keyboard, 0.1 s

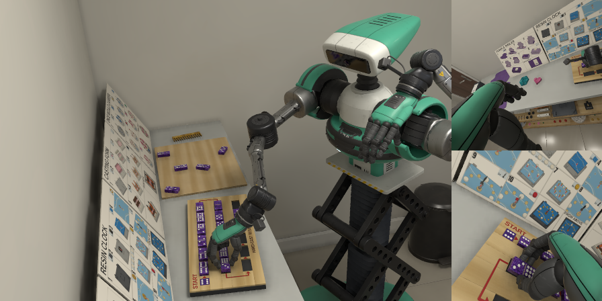R -69 953 1134, -6 99 -10, -100 -7 -6, 21, tips 14 30 124, 24 65 125, 6 66 125, -10 43 56, -22 42 51. L 328 573 1062, -3 100 -1, 83 3 55, 96, tips 15 12 123, 21 -106 124, 4 -106 125, -13 -107 122, -28 -104 102. Base. Camera 992, -3 46 89, 100 7 0

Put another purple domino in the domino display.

R> s1 i2 l1 x16
